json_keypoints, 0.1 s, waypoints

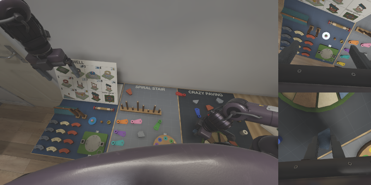R 232 -365 62, 0 0 -100, -72 69 0, 25. L 497 278 346, 0 0 -100, 0 -100 0, 110. Base. Head -8 56. Camera 125 -11 704, 55 -8 -83, -14 -99 0
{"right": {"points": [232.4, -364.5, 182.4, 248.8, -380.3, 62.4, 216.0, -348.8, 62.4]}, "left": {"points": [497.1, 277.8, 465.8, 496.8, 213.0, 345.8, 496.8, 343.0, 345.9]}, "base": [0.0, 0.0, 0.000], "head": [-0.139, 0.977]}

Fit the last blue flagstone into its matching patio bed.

{"right": {"points": [181.2, -383.1, 182.2, 193.2, -396.0, 62.2, 169.0, -369.9, 62.2]}, "left": {"points": [497.1, 278.2, 465.7, 496.9, 213.3, 345.6, 496.9, 343.3, 345.7]}, "base": [0.3, -0.1, 0.000], "head": [-0.155, 0.974]}
